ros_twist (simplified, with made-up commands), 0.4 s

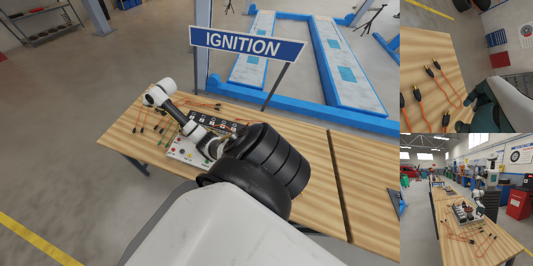R 581 -346 200, 32 -35 -88, 76 65 2, 17, tips 15 25 124, 15 69 125, 7 44 74, -10 41 66, -22 39 59. Base. Head -52 55. Camera 39 -61 736, 35 -45 -82, -79 -61 0

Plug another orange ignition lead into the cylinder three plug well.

twist: {linear: {x: 0.000, y: 0.001, z: -0.001}, angular: {x: 0.00, y: 0.00, z: 0.00}}
gripper: {position: 0.017}
thumb: {thumb_x: 0.000, thumb_y: 0.000, thumb_z: 0.000}
index: {index_x: 0.000, index_y: 0.000, index_z: 0.000}
middle: {middle_x: 0.000, middle_y: 0.000, middle_z: 0.000}
ring: {ring_x: 0.000, ring_y: 0.000, ring_z: 0.000}
little: {little_x: 0.000, little_y: 0.000, little_z: 0.000}
cmd_vel: {linear: {x: 0.113, y: -0.004}, angular: {z: 0.077}}
head: {pan: 0.00, tilt: 0.00}
